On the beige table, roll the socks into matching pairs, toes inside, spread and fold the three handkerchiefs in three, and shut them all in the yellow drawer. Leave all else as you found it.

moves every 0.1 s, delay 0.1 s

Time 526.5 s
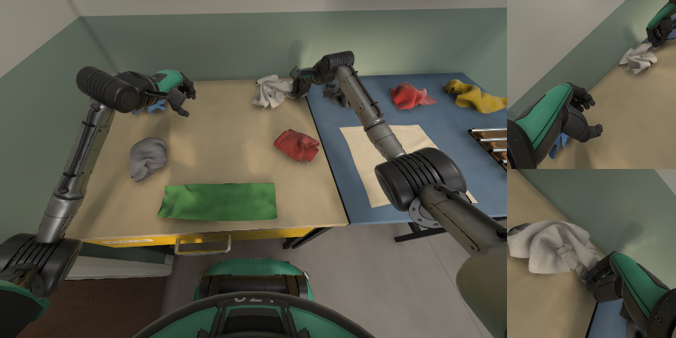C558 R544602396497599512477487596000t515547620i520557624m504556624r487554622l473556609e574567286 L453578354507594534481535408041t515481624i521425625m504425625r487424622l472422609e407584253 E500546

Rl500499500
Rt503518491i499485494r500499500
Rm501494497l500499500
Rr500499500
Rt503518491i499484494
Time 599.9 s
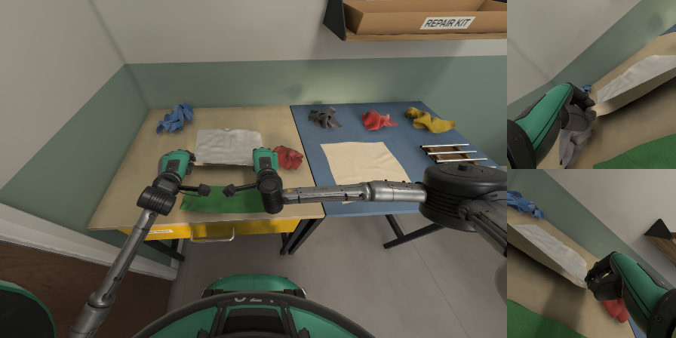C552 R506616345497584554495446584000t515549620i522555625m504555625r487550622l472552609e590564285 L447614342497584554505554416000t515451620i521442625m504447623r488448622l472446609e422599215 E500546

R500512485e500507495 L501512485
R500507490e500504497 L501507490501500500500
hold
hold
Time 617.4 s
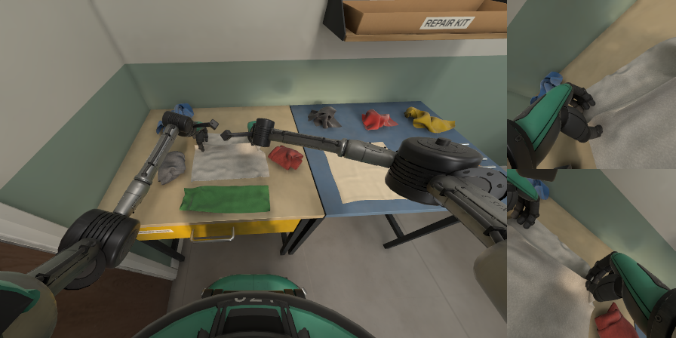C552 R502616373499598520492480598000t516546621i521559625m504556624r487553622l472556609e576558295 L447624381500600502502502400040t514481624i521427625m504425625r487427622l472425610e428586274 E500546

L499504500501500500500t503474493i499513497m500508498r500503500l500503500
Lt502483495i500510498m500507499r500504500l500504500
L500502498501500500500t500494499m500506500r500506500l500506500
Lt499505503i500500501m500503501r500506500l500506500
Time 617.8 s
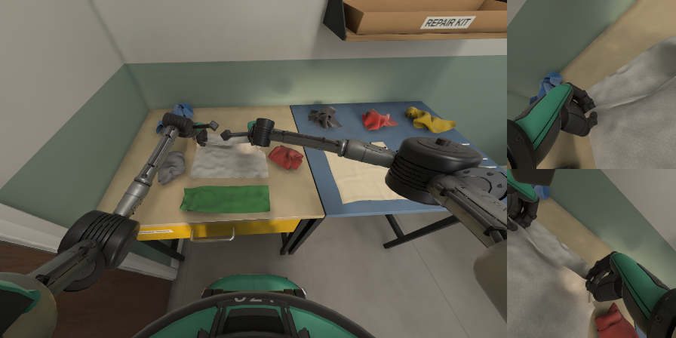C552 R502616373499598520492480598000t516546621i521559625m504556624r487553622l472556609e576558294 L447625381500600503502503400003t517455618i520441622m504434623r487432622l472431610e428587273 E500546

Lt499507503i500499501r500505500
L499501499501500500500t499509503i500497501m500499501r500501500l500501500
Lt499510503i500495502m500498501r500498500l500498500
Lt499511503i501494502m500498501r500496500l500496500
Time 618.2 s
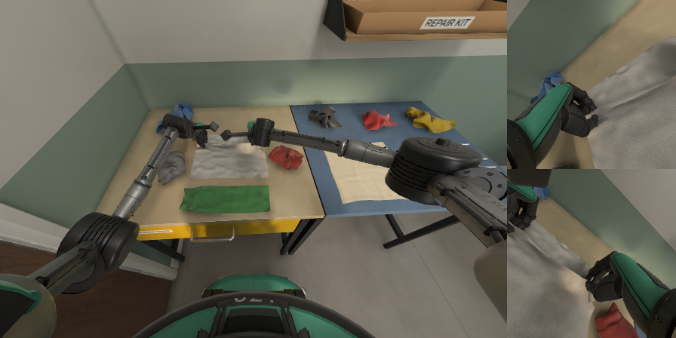C552 R502616373499598520492480598000t516546621i521559625m504556624r487553622l472556609e576558294 L447625381500600505502505400009t516462621i520440623m504436624r487437622l472435610e428587272 E500546

L500502499500500500500t499508503i501497502m500500502r500499500l500498500
Lt500502502i500499501m500499501r500504500l500503500
L500503499500500500500t500495499i500503499m500501499
Lt501487496i499508497m500504498r500504500l500505500
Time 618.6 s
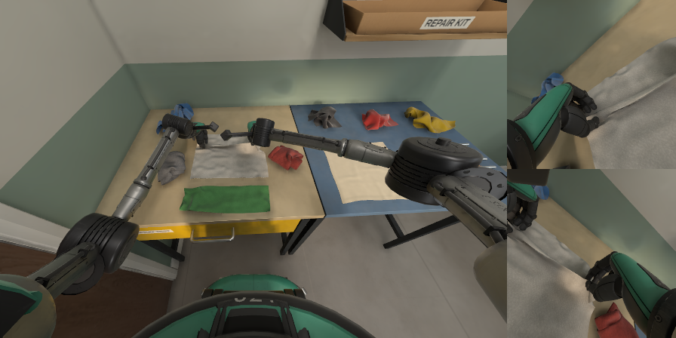C552 R502616373499598520492480598000t516546621i521559625m504556624r487553622l472556609e576558294 L447624381500600506502506400015t515465623i521436625m504435625r487437622l472434610e428587272 E500546

L499503499501500500500t502482494i500510497m500506498r500502500
L499502500t502481492i500511496m500506498
L499501499501500500500t502485493i500509497m500505499r500501500
Lt502484492i499510497m500504499r500502500l500502500
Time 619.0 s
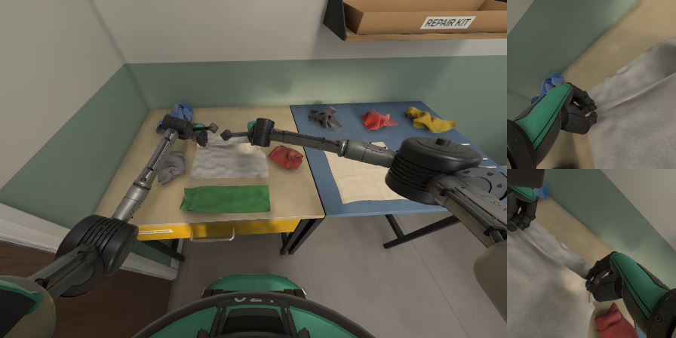C552 R502616373499598520492480598000t516546621i521559625m504556624r487553622l472556609e576558294 L447625381500600507502507400000t516455620i521442623m504440623r487440622l472438610e428588271 E500546

Lm500504499
L500501500501500500500t502483492i499512496m500505499r500502500
Lr500502500l500502500
Lt502482491i500513495
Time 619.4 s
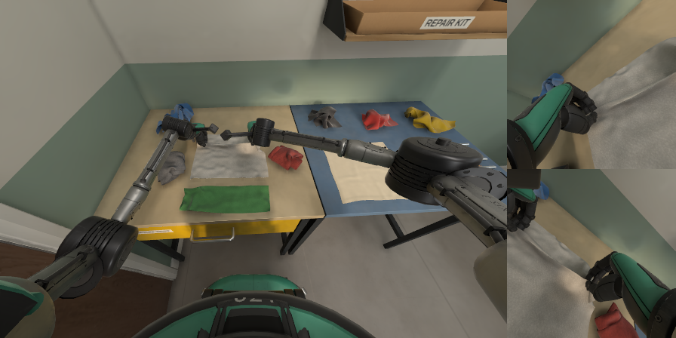C552 R502616373499598520492480598000t516546621i521559625m504556624r487553622l472556609e576558294 L447625381500600508502508400000t516455620i521442624m504441624r487442622l472440610e427588270 E500546

Lt502481491m501505498r500502500
Ll500501500
L500502500501500500500
Li498514495m500506498
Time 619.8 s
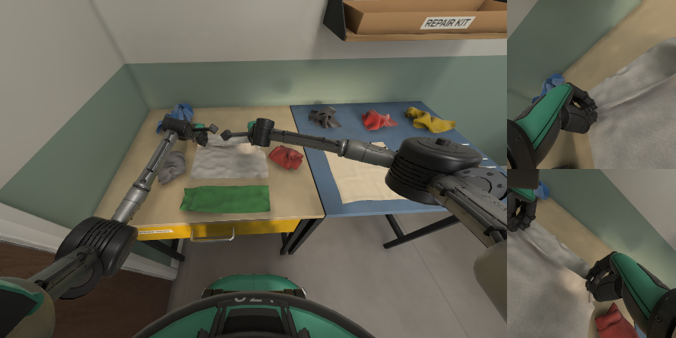C552 R502616373499598520492480598000t516546621i521559625m504556624r487553622l472556609e576558294 L447625381500600508502508400000t517454621i522441624m505441624r487444622l472442610e427588270 E500546

hold
Lr500501500l500501500
Lt502481490i499515495
L499502499
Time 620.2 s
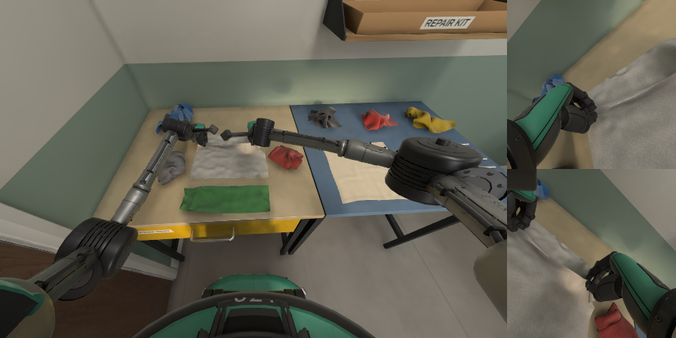C552 R502616373499598520492480598000t516546621i521559625m504556624r487553622l472556609e576558294 L447625381500600509502509400000t516454621i520441624m504442624r487445622l472442610e427589270 E500546

Lt503480490m500506498
Li500516494r500501500l500501500
hold
Lt503479490
Lm501506498
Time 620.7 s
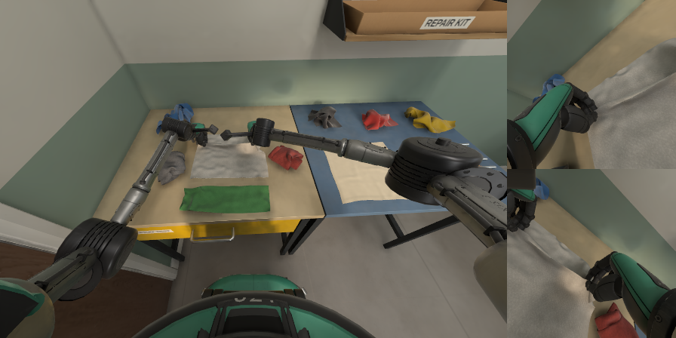C552 R502616373499598520492480598000t516546621i521559625m504556624r487553622l472556609e576558294 L447625381500600510502510400000t517454621i522441625m504444624r487446622l472444610e427589270 E500546

Ll500501500
L500500498500499500500t502479489r500501500
L500497495501499500500i498517493m500506497
L499493493502499500500
L499490493503499501500
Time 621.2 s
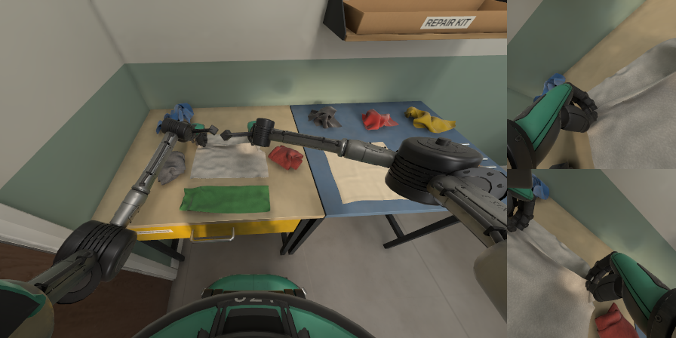C552 R502616373499598520492480598000t516546621i521559625m504556624r487553622l472556609e576558294 L447624379500599510503510401000t516454621i521441625m504444624r487447622l472445610e427589268 E500546

L500490493503499501500
L501491493503499500500
L500491493503499500500
L499492493503499500500
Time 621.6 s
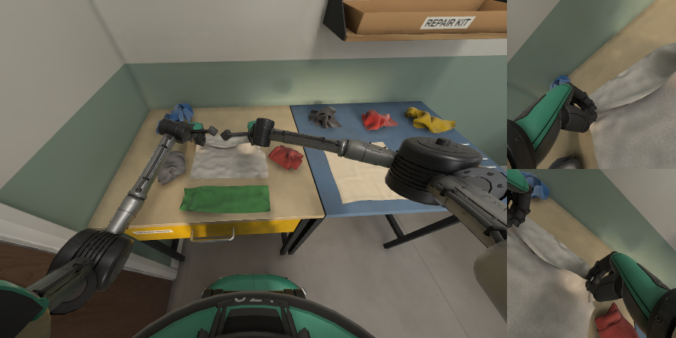C552 R502616373499598520492480598000t516546621i521559625m504556624r487553622l472556609e576558294 L447620377499599515504515401000t516454621i520441625m504444624r487447622l472445610e425591265 E500546

L499491493503499500500
L500492493
L501491493502500500500
L501492493503499500500
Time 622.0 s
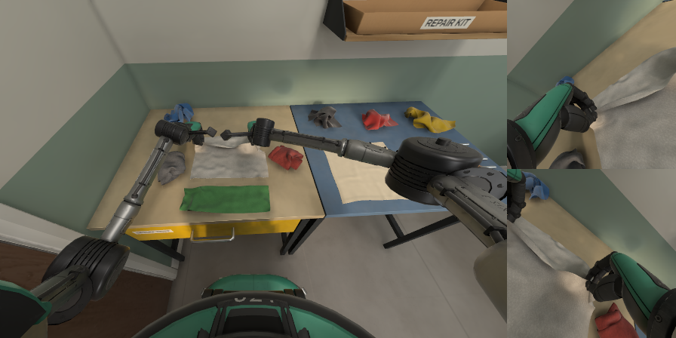C552 R502616373499598520492480598000t516546621i521559625m504556624r487553622l472556609e576558294 L447617374499598518505518402000t516454621i520441625m504444624r487447622l472445610e424592262 E500546

L500494495
hold
hold
hold
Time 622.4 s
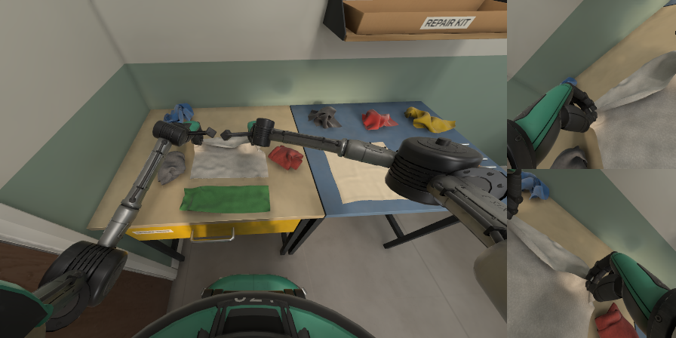C552 R502616373499598520492480598000t516546621i521559625m504556624r487553622l472556609e576558294 L447615372499598521506521402000t516454621i520441625m504444624r487447622l472445610e423593260 E500546

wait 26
R501492496502500500500 L500493496502500500500
R501485492503500500500 L500486492503500500500
R502482490504501500500 L499483489504500500500
R502484490504501501500 L499483489504500500500
